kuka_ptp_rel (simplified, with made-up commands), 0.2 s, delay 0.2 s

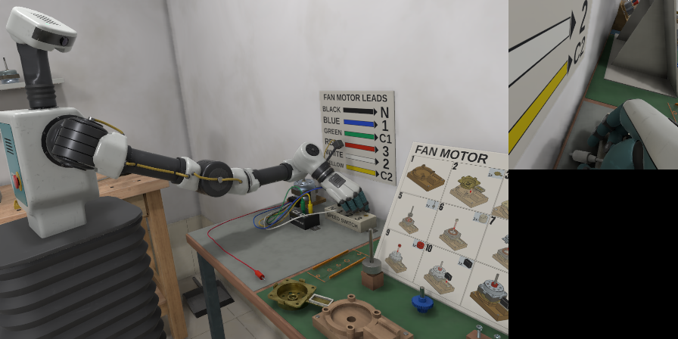R joints 60 10 30 -40 -73 115, 673 -465 29, 41 -16 -90, -28 -96 4, 12, tips 15 28 124, 16 67 126, 7 44 74, -10 40 66, -21 39 59. Torso joints 314. Base. Camera -238 -1082 480, 62 74 -26, 74 -66 -12

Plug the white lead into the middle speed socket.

PTP_REL {A1 0.23, A2 -0.03, A3 -0.36, A4 -0.08, A5 0.10, A6 0.10}
GRIP(4.8)
SET_thumb({thumb_x 0.1, thumb_y 2.4, thumb_z 0.0})
SET_index({index_x 0.2, index_y -2.1, index_z 0.0})
